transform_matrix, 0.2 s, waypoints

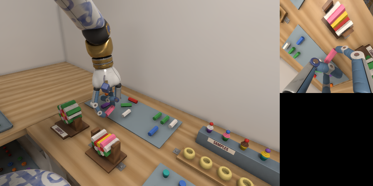R 449 39 936, 4 -17 -98, -15 97 -18, 51, tips 0 29 102, 32 18 148, -30 17 147. Base. Camera 81 -240 1252, 79 39 -48, 47 -88 7
matrix: -0.989 -0.146 0.037 0.449 -0.150 0.974 -0.172 0.039 -0.011 -0.175 -0.984 0.936; gripper: 0.051; thumb: 0.000 0.029 0.102; index: 0.032 0.018 0.148; middle: -0.030 0.017 0.147
base: 0.000 0.000 0.000

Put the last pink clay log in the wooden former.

matrix: -0.997 0.075 -0.015 0.395 0.076 0.981 -0.177 0.018 0.002 -0.177 -0.984 0.939; gripper: 0.035; index: 0.025 0.017 0.146; middle: -0.024 0.016 0.146
